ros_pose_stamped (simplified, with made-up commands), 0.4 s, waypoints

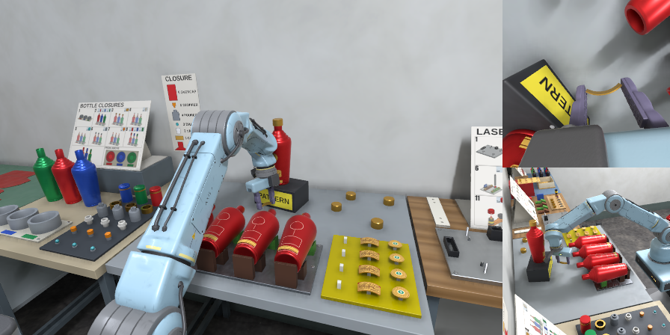R 684 -28 49, -8 -13 -99, -84 53 0, 46. Base. Camera -189 -294 500, 88 33 -34, 32 -94 -8
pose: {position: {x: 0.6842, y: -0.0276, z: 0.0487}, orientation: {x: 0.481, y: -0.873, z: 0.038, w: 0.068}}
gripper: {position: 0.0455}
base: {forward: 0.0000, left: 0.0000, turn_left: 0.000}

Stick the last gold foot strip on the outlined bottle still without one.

pose: {position: {x: 0.6594, y: -0.1184, z: 0.0721}, orientation: {x: 0.442, y: -0.881, z: -0.078, w: -0.147}}
gripper: {position: 0.0360}
base: {forward: -0.0001, left: 0.0000, turn_left: 0.000}
